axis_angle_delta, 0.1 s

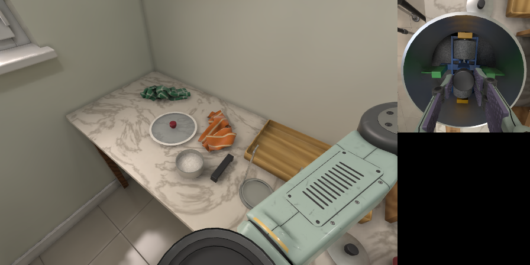R 281 -518 996, 1 1 -100, 92 -38 0, 40. Base. Camera 234 19 1349, 67 17 -73, 24 -97 0

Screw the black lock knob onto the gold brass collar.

position: 0.0 -0.1 0.0; rotation: 0.00 0.00 1.00 7.5; gripper: 5.0
base: 0.0 0.0 0.0
